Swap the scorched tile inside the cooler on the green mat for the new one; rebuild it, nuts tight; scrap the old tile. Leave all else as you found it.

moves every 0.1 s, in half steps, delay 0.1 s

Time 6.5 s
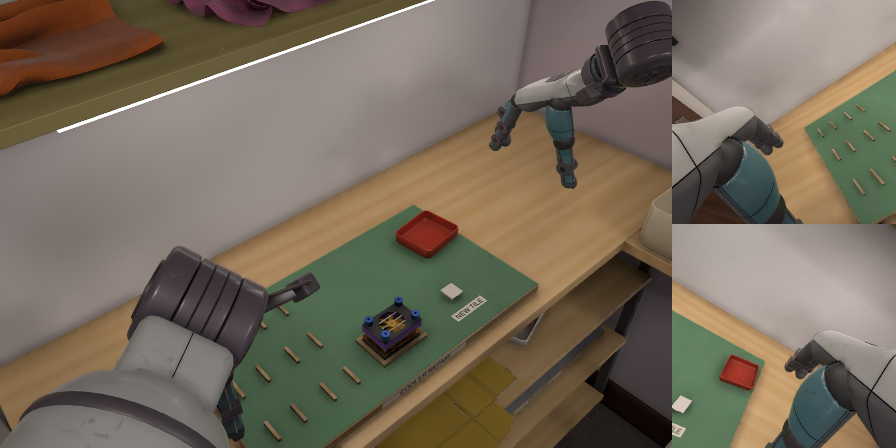C538 R577630461500600501442499581119t521486652i530630654m506630655e709577447 L459634356500600500565500424119t522514652i530370654m506370654e460584221

hold
hold
Rt506503501i500503499m500501500
Rt542529502i502516493m500510499
Rt570565487i505533481m500527494
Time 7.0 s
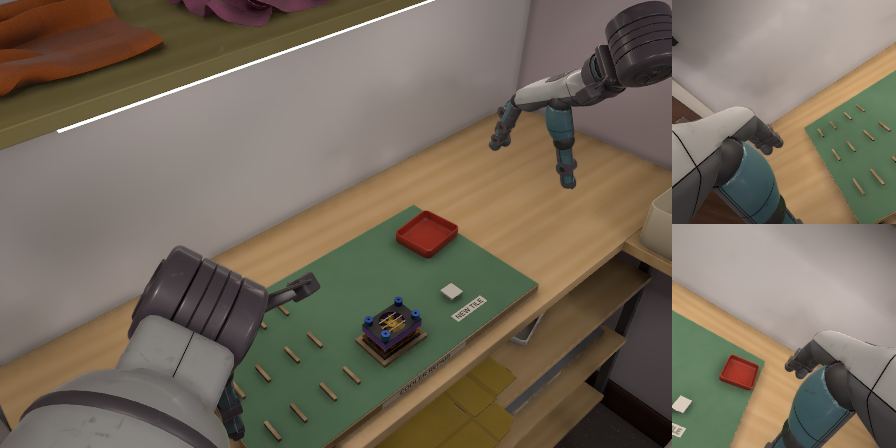C538 R576631461500600501442499581119t525488653i530631653m506631655e709577447 L458634356500600500565500424119t522514652i530370654m506370654e460584221

Rt567598462i507542470m500545482
Rt522609443i505529477m501541479
Rt486582451i503515485m501526483
Ri501504495m501513489
Rt486512495i501500500m500504496
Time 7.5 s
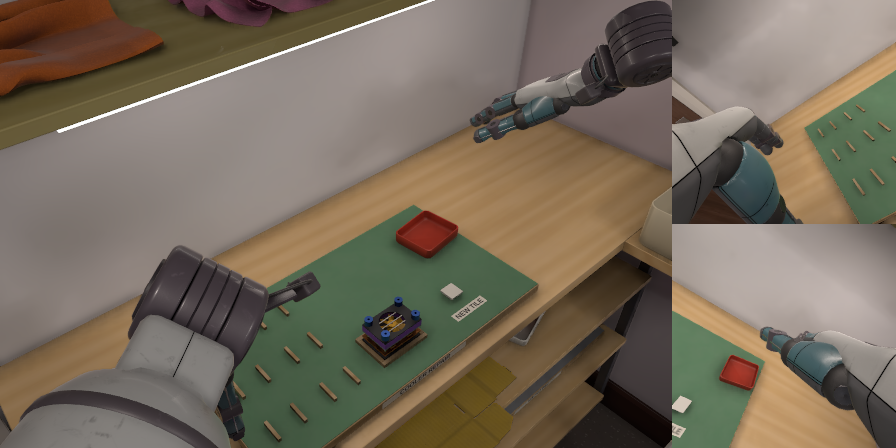C538 R576631461500600501442499581040t587617597i537673624m506682633e709577447 L458634356499600500565500424119t522514652i530370654m506370654e460584221

Rt493497507i502493507m500478514
Rt489487516i503483515m500408521
Rt479480519i503470522m501371477
Rt473479515i502473517m501395435
Rt477486507i500481511m501453431
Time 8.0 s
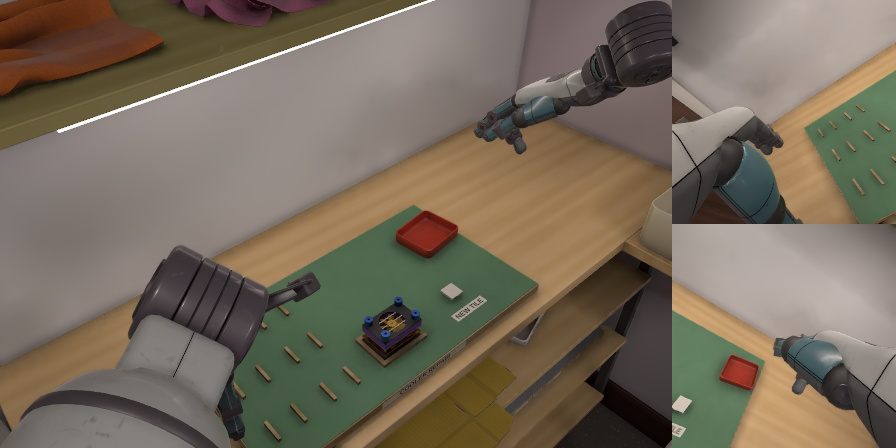C538 R577631461500600501442499581000t563608613i540652642m507571636e709577447 L459634356499600500565500424119t522514652i530370654m506370654e460584221

Rt488491503i499489505
Rt496496500m500500489
Rt499497502i500497501
Rt499498501 Lm500501500
Rt500499500 Li498500500m500518500
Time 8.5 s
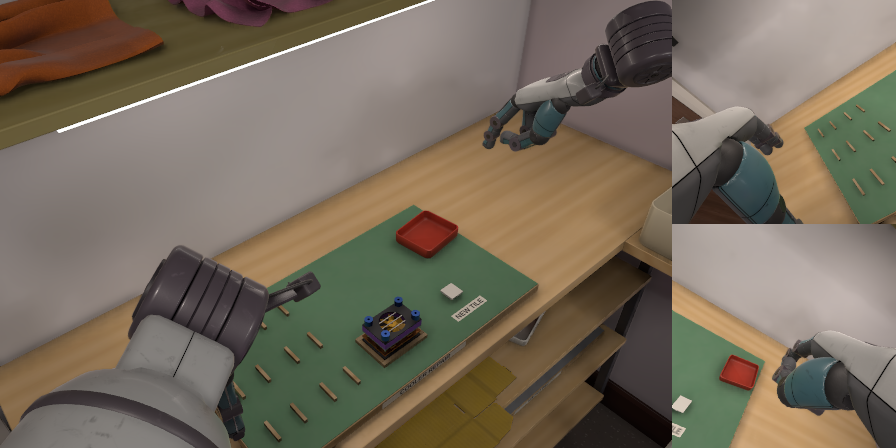C538 R577631461500600501442499581000t545597617i540636650m508549580e709577447 L459634356499600500565500424119t522514652i530370654m506370654e460584221

Rt499499499 Li495500500m500550485
Li493500499m502567457
Li494500499m503555442
Lm503526455
Lm501507478
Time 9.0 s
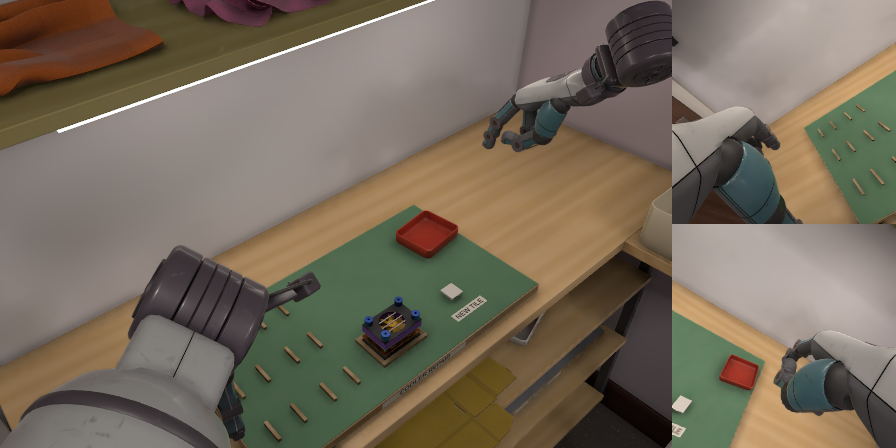C538 R577631461500600501442499581000t544596617i540636650m508549580e709577447 L459634356499600500565500424087t522514652i523371653m508443606e460584221

Lm500501493
hold
hold
R500502498498500500500
R499504494496500501500
R496506491494500501500
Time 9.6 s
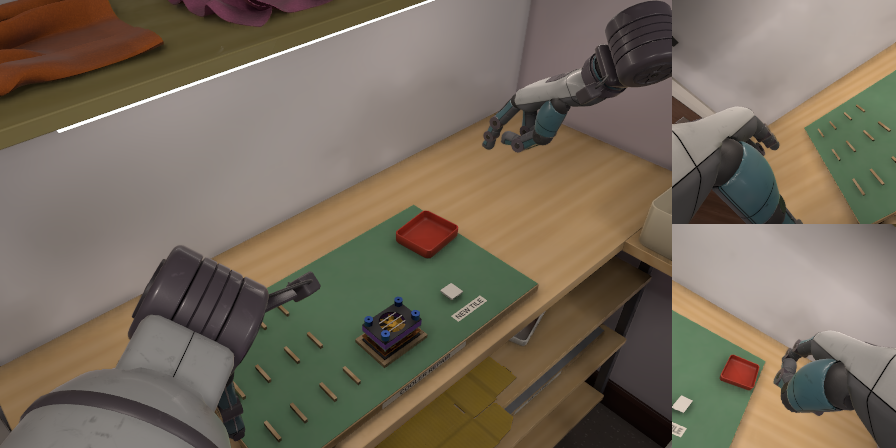C538 R576631461499600500442499581000t544596617i540636650m508549580e709577447 L459634356499600500565500424085t522514652i522371653m508445593e460584221

R495508487492500502500
R492510481489498504500
R491512475485498505500
R490512471481500506500
R488512468479500506500
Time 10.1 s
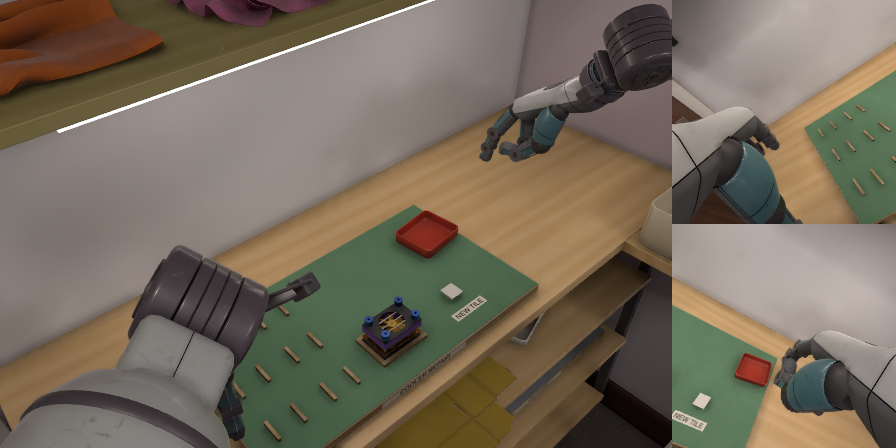C538 R575633456497600491441505581000t544596617i540636650m508549580e709578447 L459634356499600500565500424085t522514652i522371653m508445593e460584221

R487514464477500507500
R484514460473500507500
R483512456469502508500
R481508453467502508500
R479506447465502511500
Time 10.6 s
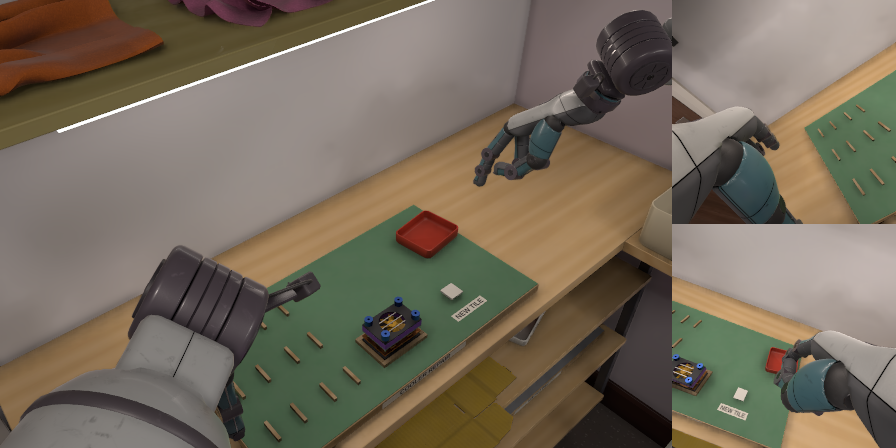C538 R571636445491595469441520578000t544595617i540636650m508549580e708579447 L458634356499600500565500424085t522514652i522371653m508445593e460584221

R479504445462504512500
R477498443458506512500
R475492446456508513500
R473486446454508513500
R472482448452510513500
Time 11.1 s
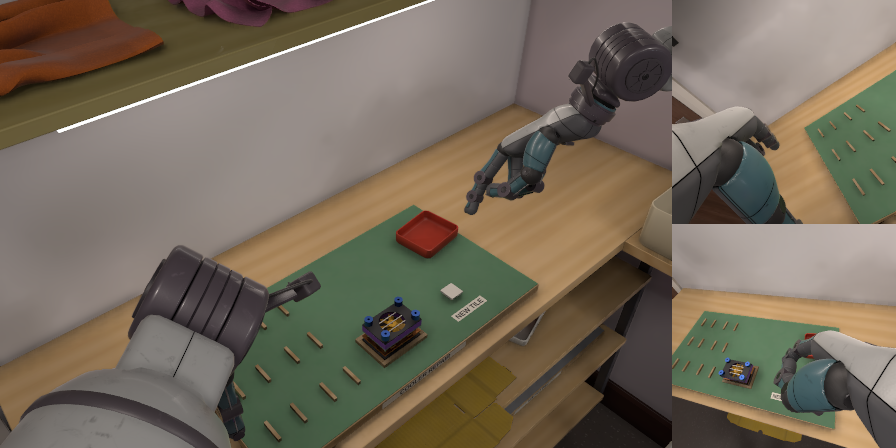C538 R564635430480577440441540570000t544595617i540636650m508549580e707581447 L459634356499600500565500424085t522514652i522371653m508445593e460584221

R470476451450514514500
R469468455448516514500
R466462462446518515500
R466458470443520513500
R464456481441522513500
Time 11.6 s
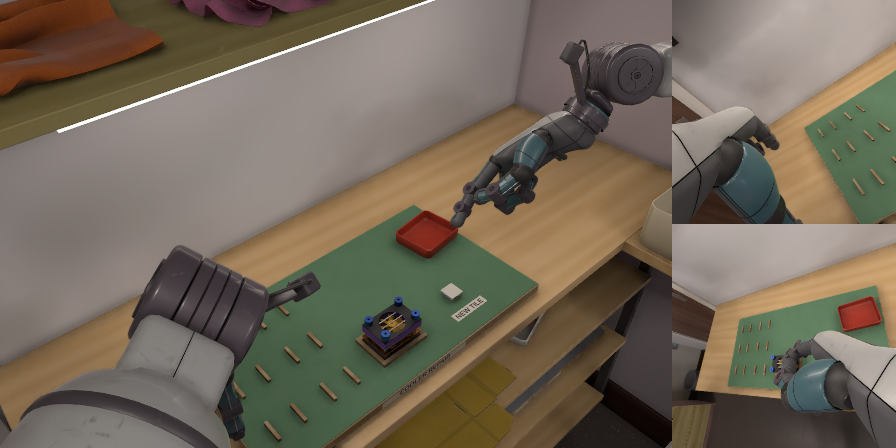C538 R556626417464542416443561555000t544595617i540636650m508549580e707585447 L459634356499600500565500424085t522514652i522371653m508445593e460584221

R464450493441524513500
R464450505439528512500
R465450517437530510500e502512498
R465452529436532508500
R466458543436534506500
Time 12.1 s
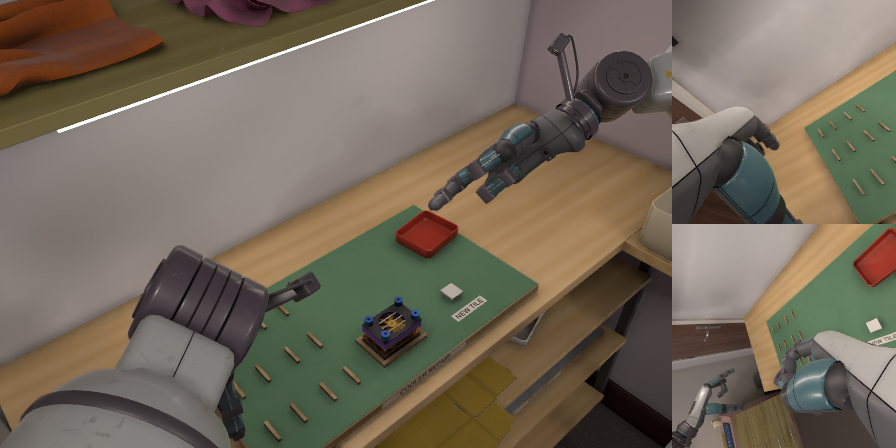C538 R546612417443493418446578530000t544595617i540636650m508549580e707589447 L459634356500600500565500424085t522514652i522371653m508445593e460584221

R468464555434536505500
R471476569433538503500e501518496
R475486578433540501500e501516496
R478498588433540499500e501516496
R485514592432540497500e501520494
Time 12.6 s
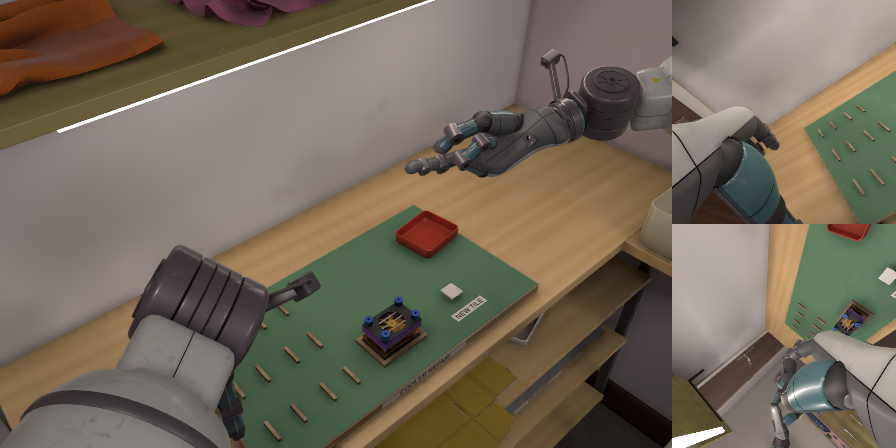C538 R537603435423454456448586500000t544595617i540636650m508549580e707593446 L459634356499600500565501424085t522514652i522371653m508445593e460584221

R491526598432542495500e503520493
R497542598431542491500e503520493
R505558597431542489500e503522493
R512572591430542487500e505518493
R519588586432542485500
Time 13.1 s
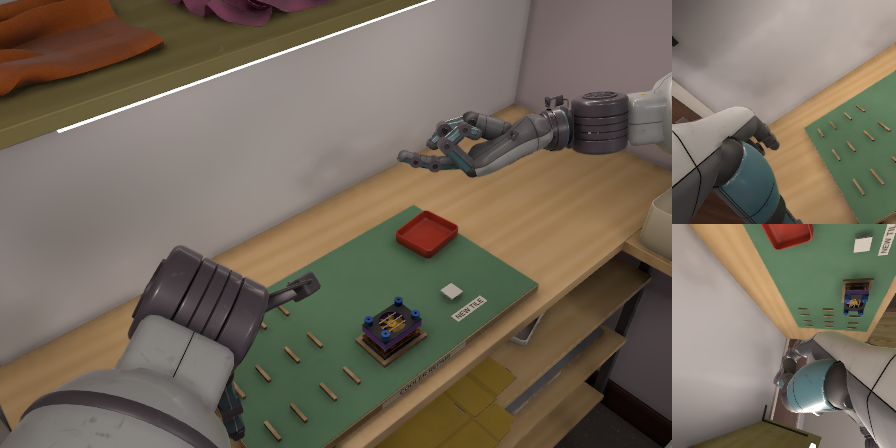C538 R536612462415450515448579468000t544595617i540636650m508549580e707598445 L459634356499600500565500424085t522514652i522371653m508445593e460584221

R525598577431540481500
R533610565431540481500
R537612552431538481500e502520491
R537616535431536479500e499520494
R531602523433532480500e493518497
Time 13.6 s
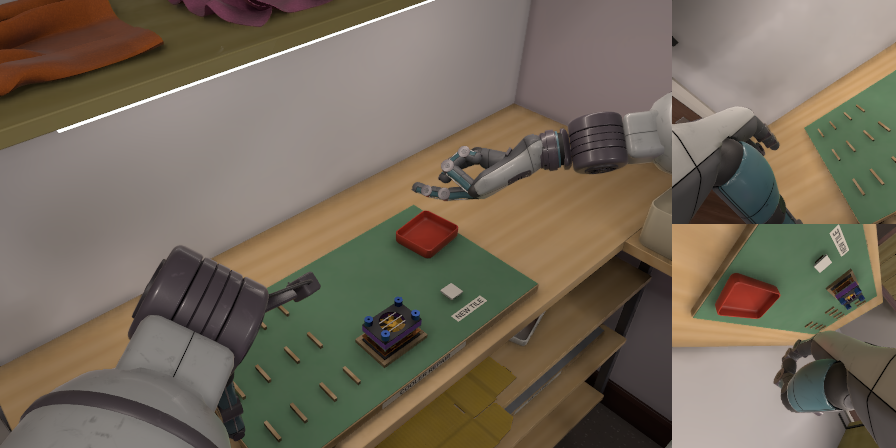C538 R544640481423487563444561444000t544595617i540636650m508549580e708603442 L459634356499600500565500424085t522514652i522371653m508445593e460584221

R518590511438528484500e486522501
R503570504440524487500e477522507
R491556494441520489500e469524510
R480540483443516491500e465524511
R475530476444514493500e465522511
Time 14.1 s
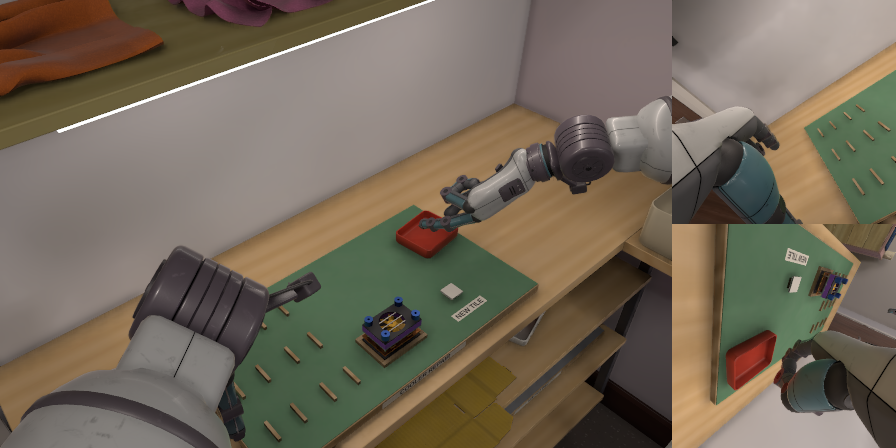C538 R546661483439533572436534431000t544595617i540636650m508549580e704609443 L459634356499600500565500424085t522514652i522371653m508445593e460584221

R472526469446510494500e463520511
R473522465446508494500e463520509
R472512459448506494500e465520509
R472506452450504493500
R472504448450502495500
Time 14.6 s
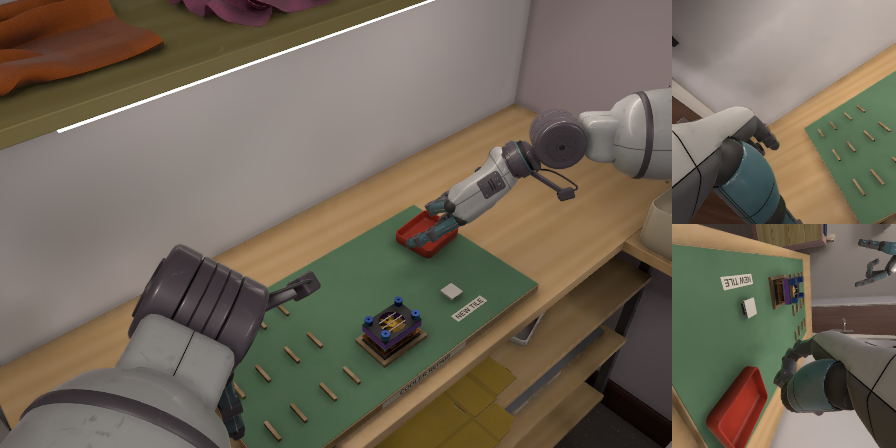C538 R540668473447566553432504427000t544595617i540636650m508549580e695614445 L459634356499600500565500424085t522514652i522371653m508445593e460584221

R474494450453500497500
R476492450455498497500
R479488447456498496500
R484488448456496494500
R488486449458496496500e478510504
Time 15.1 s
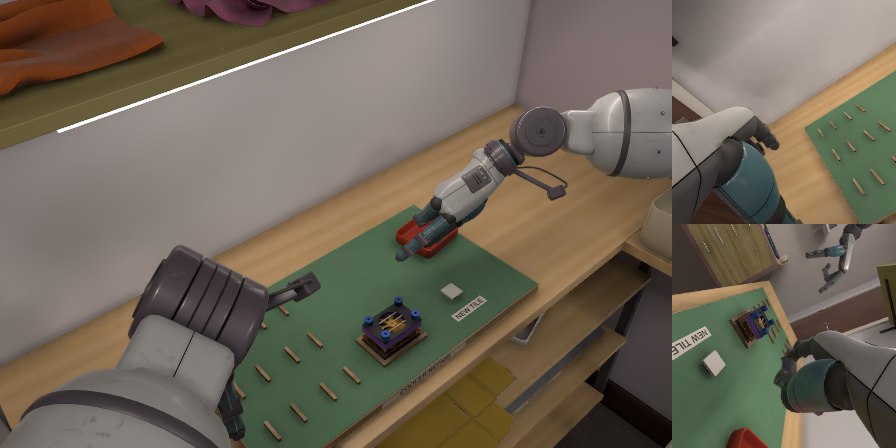C538 R534667459450584523432478430000t544595617i540636650m508549580e688618447 L459634356499600500565500424085t522514652i522371653m508445593e460584221

R490484451460494495500e480508504
R495484454465494497500e484508501
R496482456467494496500e485512499
R499482462469494496500e487512498
R499482465471494498500e487512498
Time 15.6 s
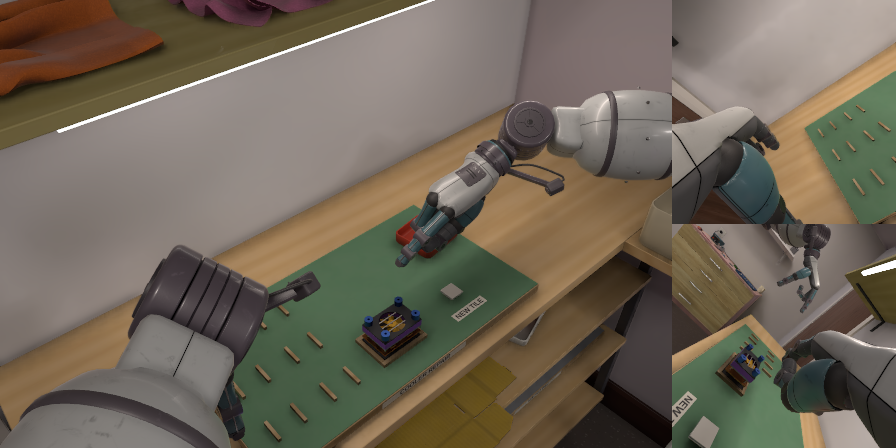C538 R533663445453588493434459437000t544595617i540636650m508549580e683621447 L459634356499600500565500424085t522514652i522371653m508445593e460584221

R500482469473494499500e490510500
R499482472475494499500e490508500
R499482476477494498500e490508500
R498482480482496500500
R501488484485496499500
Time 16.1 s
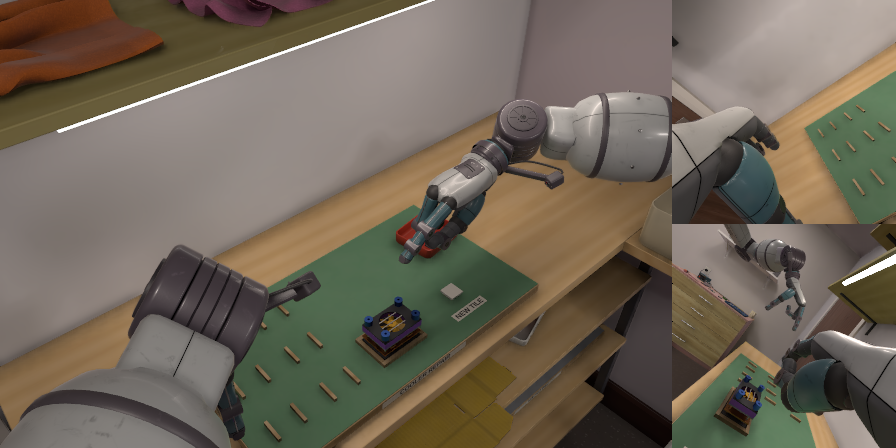C538 R533658437455585472436447444000t544595617i540636650m508549580e681623447 L458634357499600500565501424085t522514652i522371653m508445593e460584221

R500488488488496500500
R500490492490498500500
R501494494494498499500
R501496496
R500498498498500500500
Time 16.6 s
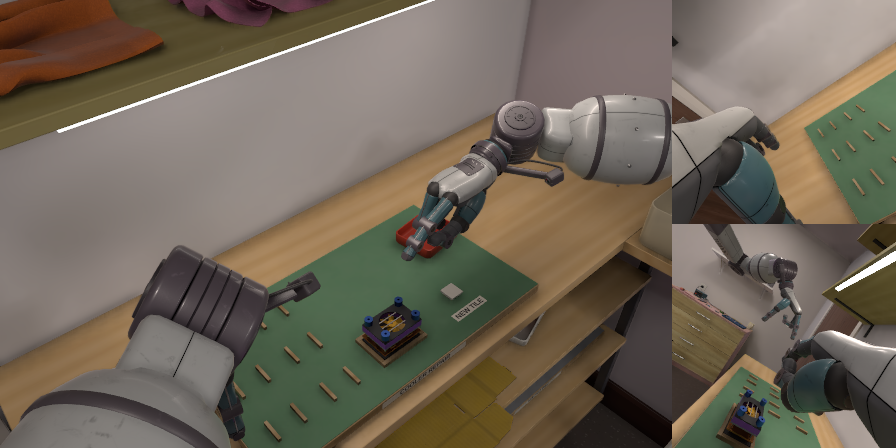C538 R533656434456582464437443447000t544595617i540636650m508549580e680625447 L459634357499600500565500424085t522514652i522371653m508445593e460584221

hold
R500500500
hold
hold
R500528500 L520508519500524500500t500497501i500511502
R500556500e496518491 L542518537500550500500t500493501i500514502
